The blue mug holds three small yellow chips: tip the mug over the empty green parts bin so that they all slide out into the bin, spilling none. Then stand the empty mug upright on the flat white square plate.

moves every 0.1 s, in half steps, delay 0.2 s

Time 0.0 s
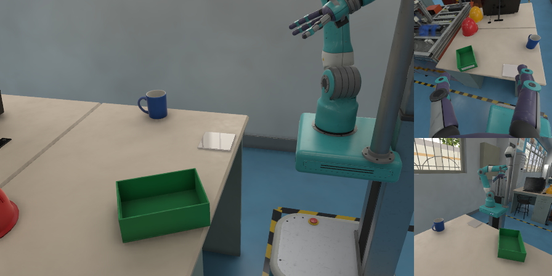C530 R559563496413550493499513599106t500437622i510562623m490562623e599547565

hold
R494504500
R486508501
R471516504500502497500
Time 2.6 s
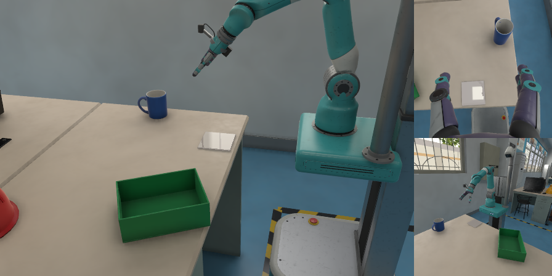C530 R490606556440578516527500596106t500437622i510562623m490562623e588541535

R438554579
R437556575
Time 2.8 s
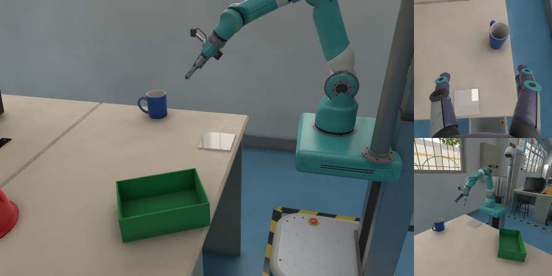C530 R484612565440578516527500596106t500437622i510562623m490562623e580544538

R435560571
R434566562
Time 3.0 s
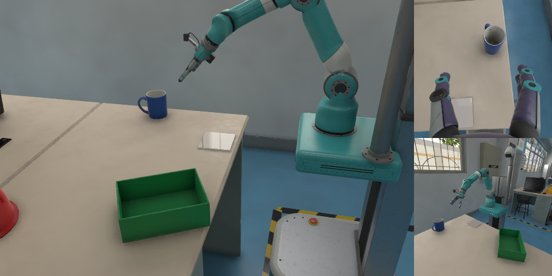C530 R477617573440578517527500596106t500437622i510562623m490562623e571548543

R433570554
R444562539
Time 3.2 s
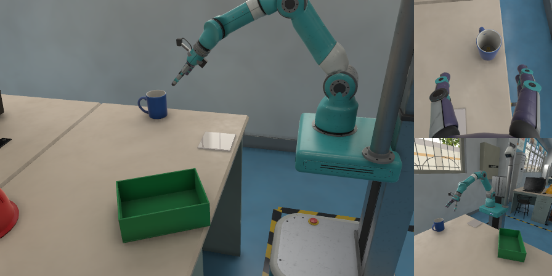C530 R470624580440578517527500596106t500437622i510562623m490562623e563553548

R461548522
R479528509
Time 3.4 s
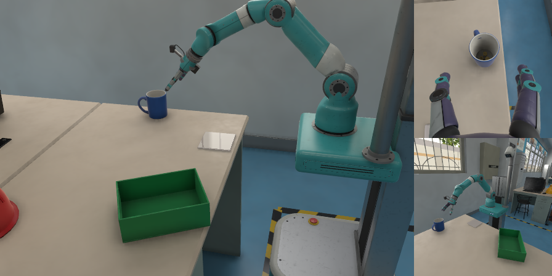C530 R463631586440578517527500596106t500437622i510562623m490562623e555561552

R492512501
hold
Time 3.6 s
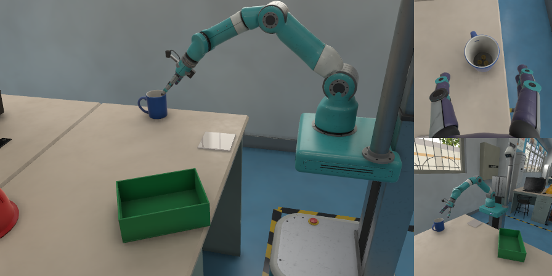C530 R460636588440578517527500596106t500437622i510562623m490562623e551566555

hold
R497502500t500501500i500499500m500499500
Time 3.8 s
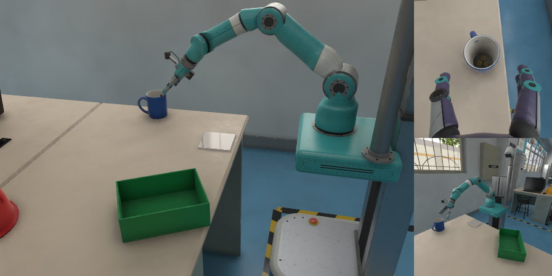C530 R459636588439578517527500596106t500437622i510562623m490562623e550568555

R486514504t500505500i500495500m500495500
R472532505
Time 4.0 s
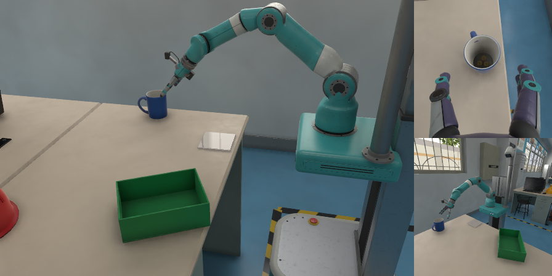C530 R459636588439578517527500596106t500437622i510562623m490562623e550568555

R459550508t500504500i500496500m500496500
R453558510t500502501
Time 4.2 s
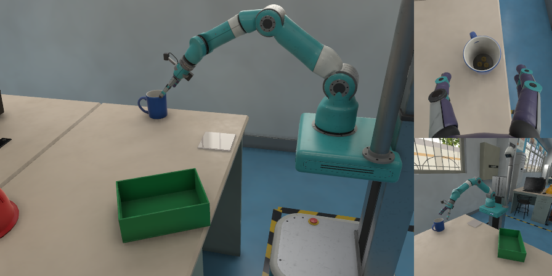C530 R457638588439578517527500596105t500440623i510559624m490559624e549569555

R458552509t500511503i500492502m500492502
R467542508t500502500i500498500m500498500
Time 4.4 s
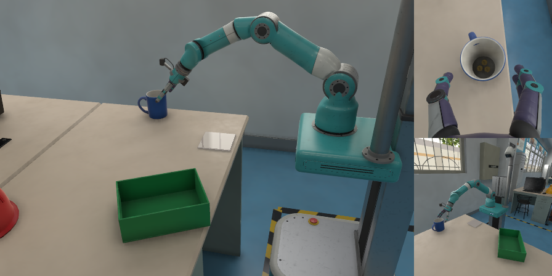C530 R452644589440578517527500596100t500442623i510557624m490557624e545575556

R479526506t500509501i500493501m500493501
R488516505t500497498i500501499m500501499
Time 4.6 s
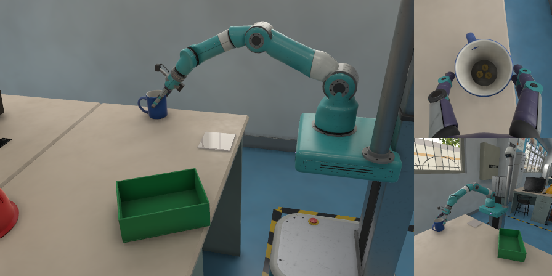C530 R448650590440578517527500596093t500447624i510554624m490554624e541582557

Rt500505501i500495501m500495501
Rt500494498i500504499m500504499
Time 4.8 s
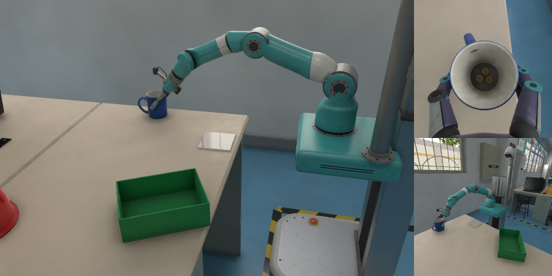C530 R446652591440578517527500596088t500449624i510551624m490551624e539587558

hold
R500500500
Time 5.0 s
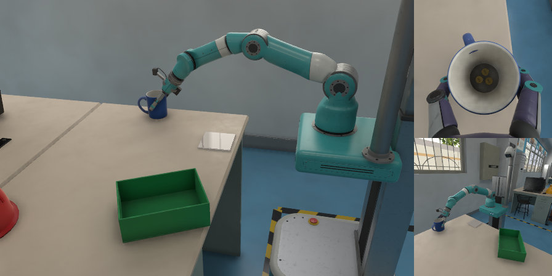C530 R446653591439578517527500596087t500449624i510551624m490551624e538589558

Rt500504499i500498499m500498499
Rt500507500
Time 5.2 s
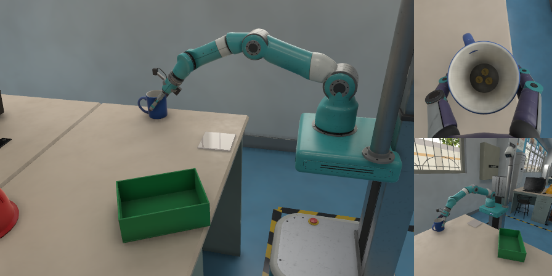C530 R446653591439578517527500596095t500445623i510554624m490554624e538588558

Rt500507500i500496500m500496500
Ri500495500m500495500
Ri500495500m500495500
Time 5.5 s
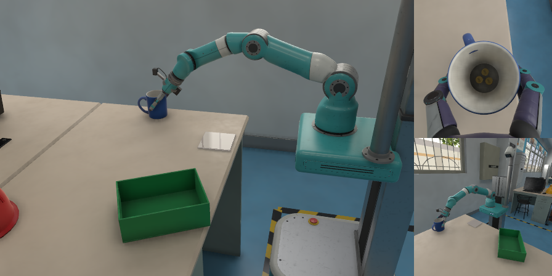C530 R446653591439578517527500596089t500448622i510552623m490552623e538589558

Ri500495500m500495500
Rt500502500i500495500m500495500
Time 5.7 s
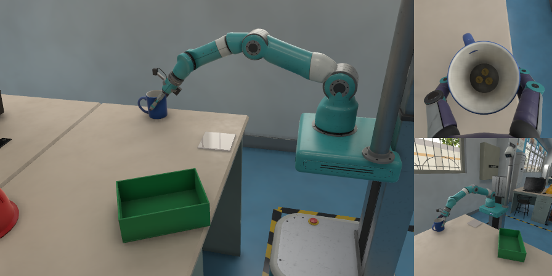C530 R446653591439578517527500596084t500451622i510550623m490550623e538589558

Rt500502500i500495500m500495500
Rt500503500i500495500m500495500
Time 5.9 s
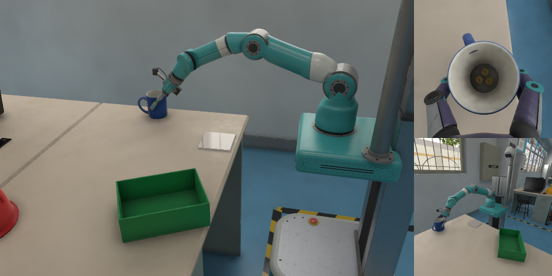C530 R446653591439578517527500596080t500452622i510546623m490546623e538588558

Rt500503500i500501500m500501500
Rt500504500i500501500m500502500
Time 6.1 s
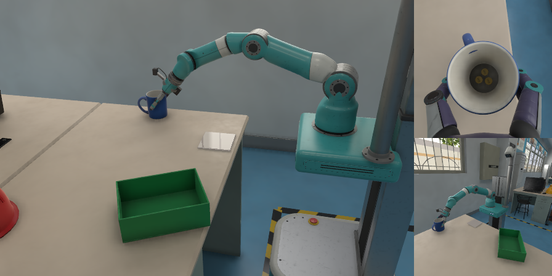C530 R446653591439578517527500596076t500453622i510544623m490544623e538588558

Rt500504500i500495500m500495500
Rt500517500i500485500m500484500
Rt500529497i500476498m500475498
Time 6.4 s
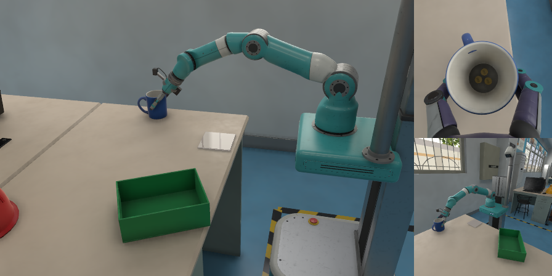C530 R446653591439578517527500596074t500455622i510544623m490544623e538589558

R500498500t500533495i500474497m500474497
R498492499t500534493i500473496m500473496
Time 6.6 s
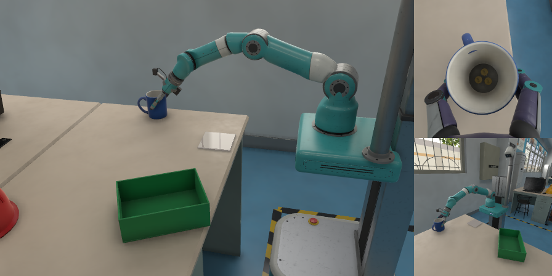C530 R446653591439578517527500596070t500456622i510541623m490542623e538589558

R500480494
R504456477500498500500
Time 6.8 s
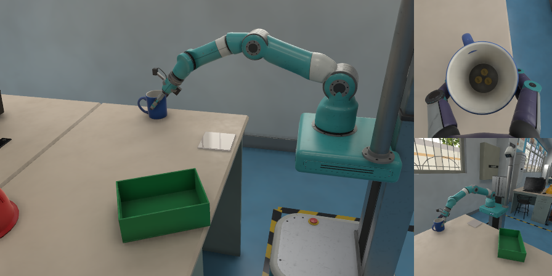C530 R446653591439578517527500596069t500457622i510541623m490541623e538589558

R508440454500496500500m500472496
R511438428500488503500
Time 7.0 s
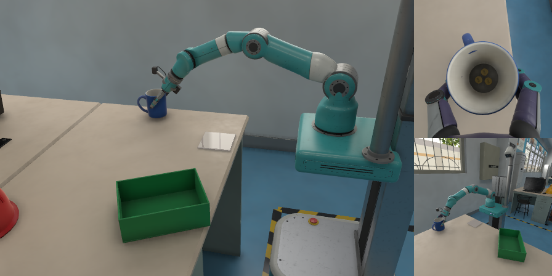C530 R446650590439578517527500596069t500458622i510541623m490542623e539588558

R514446409502480504500
R517454399502474504500
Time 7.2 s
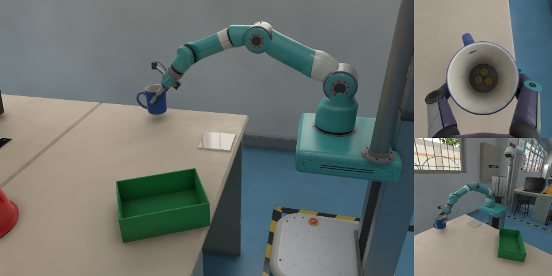C530 R446643584439578516525500597069t500458622i510541623m490542623e540582555

R517462394500472506500
R515470392499472507500
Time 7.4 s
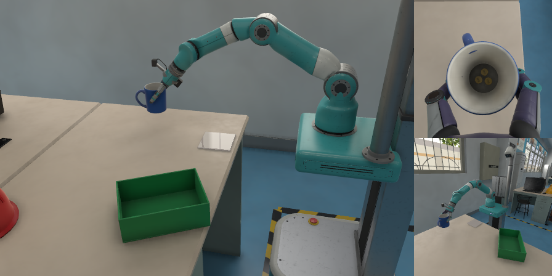C530 R448638573436576511516499599069t500458622i510541623m490542623e543575551

R515474392499470507500
R517476391499470507500
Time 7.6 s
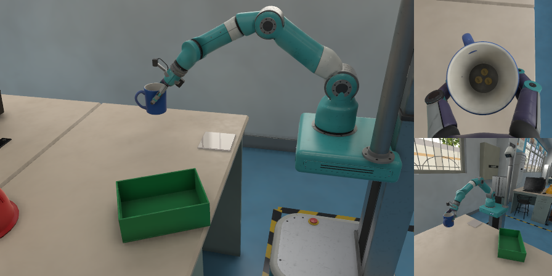C530 R450634562434575505506499600069t500458622i510541623m490542623e546569547

R517478391498470506500
R517480391498470506500
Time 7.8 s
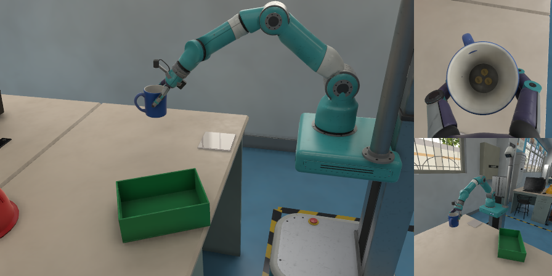C530 R451632550431573497495499600069t500458622i510541623m490542623e549564543

R517482391496470507500
R515482390496470507500
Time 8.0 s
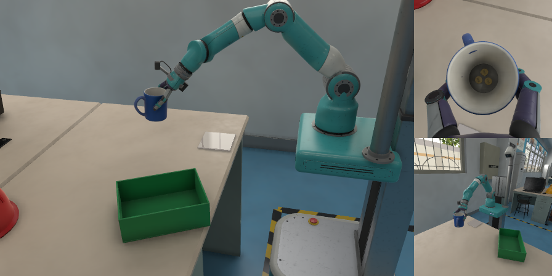C530 R453630538431571490485500599069t500458622i510541623m490542623e551561539

R515484390496470507500
R515486390496470507500
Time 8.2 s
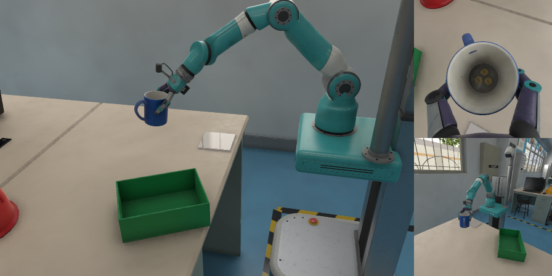C530 R455628526430569481474500597069t500458622i510541623m490542623e553559535

R515486390495472506500
R517486391487478502500
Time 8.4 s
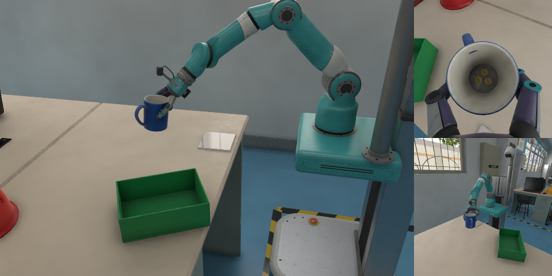C530 R457626514431567473464500593069t500458622i510541623m490542623e554558532

R515486390479486497500
R515488390472492492500
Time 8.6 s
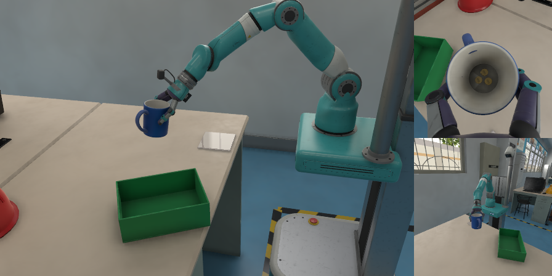C530 R458625502433565465455501589069t500458622i510541623m490542623e555558529

R514490391469494487500
R515490390466496484500
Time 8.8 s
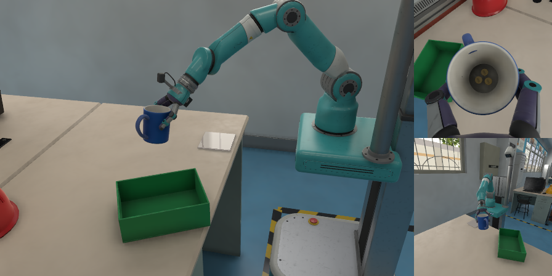C530 R460624490435563457452510587069t500458622i510541623m490542623e555558525

R515490390467498483500
R515492390467496480500
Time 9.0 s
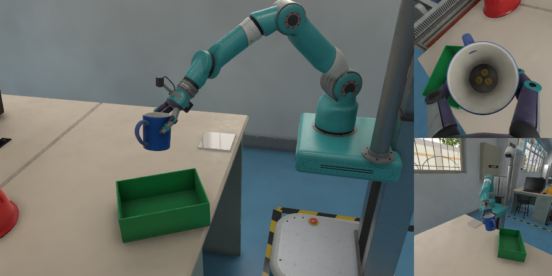C530 R462623478439561449451522584069t500458622i510541623m490542623e554559522

R514492391468496478500
R514494391471496475500
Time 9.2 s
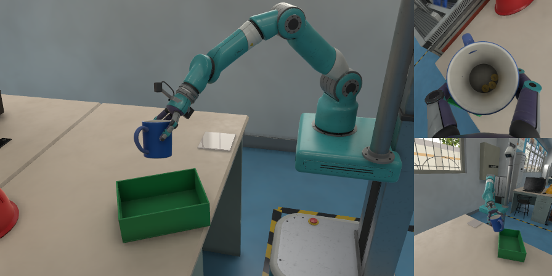C530 R464622466444559442452535581069t500458622i510541623m490542623e553561518

R515496390474496475500
R515496390477498475500
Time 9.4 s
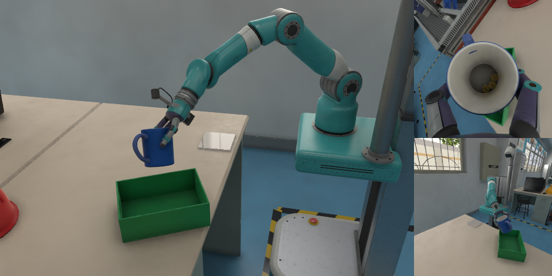C530 R465621454450556434455548575069t500458622i510541623m490542623e551564514

R514496397480500478500
R510498420486502483500
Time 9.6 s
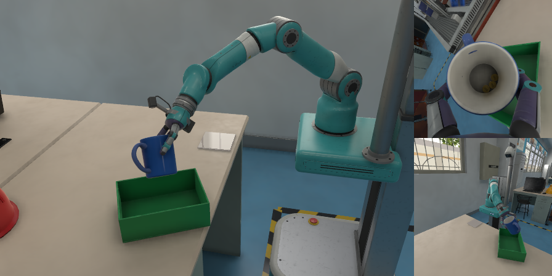C530 R467621442456555429459558570069t500458622i510541623m490542623e550568509

R506498447492502491500
R504498474
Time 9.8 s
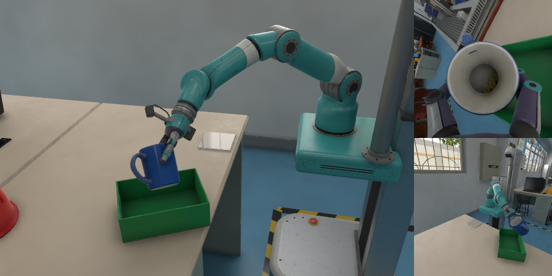C530 R469621431460554426464566566069t500458622i510541623m490542623e548573504

hold
hold
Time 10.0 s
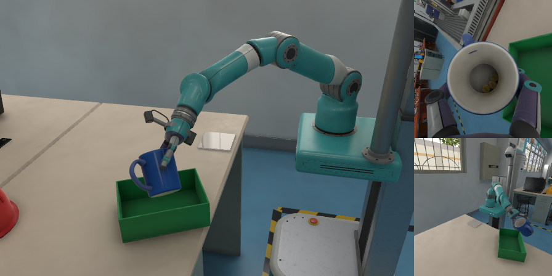C530 R469621426461553425466568565069t500458622i510541623m490542623e547576501

hold
R499498502495504496500
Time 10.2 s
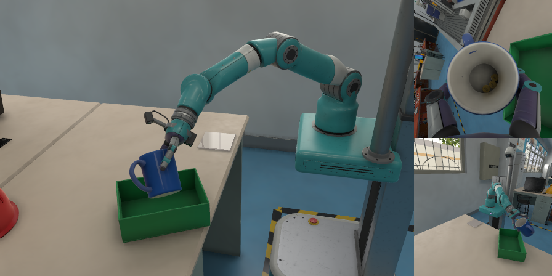C530 R469621426461553425466568565069t500458622i510541623m490542623e547577501

R499498502489508491500
R499498502485512484500
